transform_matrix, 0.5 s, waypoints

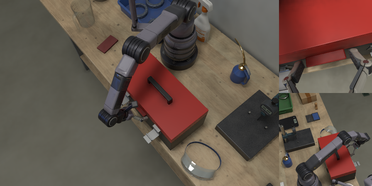R 410 -155 131, -49 50 -71, 71 71 1, 82. Camera 841 -11 1166, -45 -14 -89, -13 99 -9
matrix: -0.505 0.708 -0.494 0.410 0.499 0.706 0.502 -0.155 0.704 0.007 -0.710 0.131; gripper: 0.082

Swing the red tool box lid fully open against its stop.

matrix: -0.505 0.708 -0.494 0.409 0.500 0.706 0.502 -0.155 0.704 0.007 -0.710 0.132; gripper: 0.059
